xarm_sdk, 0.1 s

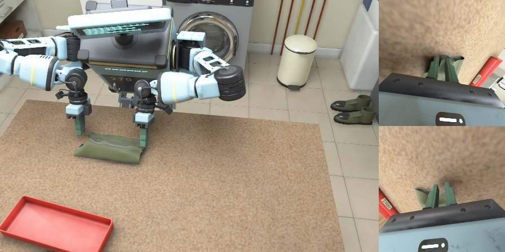R 399 -145 26, 34 -2 -94, -94 4 -34, 16. L 430 111 24, 52 -2 -85, 85 -3 52, 16. Base. Camera 1291 380 995, -71 -8 -70, -12 99 1
right.set_servo_cartesian([399.2, -145.0, 25.6, -160.4, -0.1, -92.7])
right.set_gripper_position(123)
left.set_servo_cartesian([430.1, 111.3, 24.5, 148.7, 0.0, 87.9])
left.set_gripper_position(122)
base.move(0.0, 0.0, 0.0)

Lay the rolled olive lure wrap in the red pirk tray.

right.set_servo_cartesian([400.2, -157.0, 43.1, -166.9, -0.1, -93.0])
left.set_servo_cartesian([431.9, 125.0, 37.2, 156.1, -0.1, 87.9])
